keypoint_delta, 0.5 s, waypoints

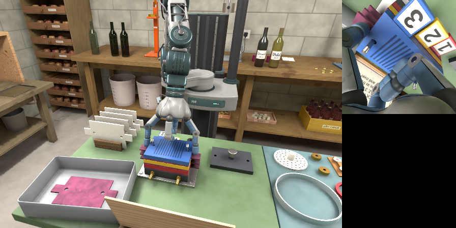R 0 412 546, -9 94 -34, 97 0 -24, 141, tips 0 -78 157, -23 0 97, 0 82 158, 14 0 130. Base. Camera 510, 0 48 88, 100 -1 0

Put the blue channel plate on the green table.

R501482500518501495482501504t500507501i499500501m500482500r502500498 B500500500
